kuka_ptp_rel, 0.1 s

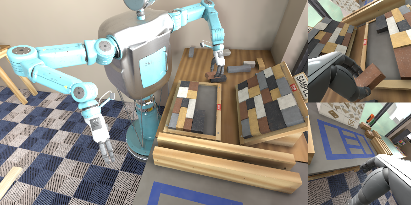R joints 58 111 -60 133 59 -54 66, 380 -475 164, 0 -1 -100, 91 -42 0, 96, tips 15 -12 123, 21 106 124, 4 106 125. L joints 98 91 -108 136 70 -45 26, 363 291 83, -16 -8 -98, -89 44 11, 31, tips 15 -23 124, 21 -69 125, 4 -69 126. Torso joints 259. Base. Camera 812 -577 715, -58 47 -67, 69 71 -10

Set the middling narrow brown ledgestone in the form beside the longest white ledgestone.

R: PTP_REL {A1 -0.01, A2 -0.05, A3 0.03, A4 -0.01, A5 0.00, A6 -0.05, A7 0.00}
L: PTP_REL {A1 -0.25, A2 -4.17, A3 0.66, A4 -0.06, A5 -3.21, A6 -2.96, A7 9.17}
L: GRIP(15.8)
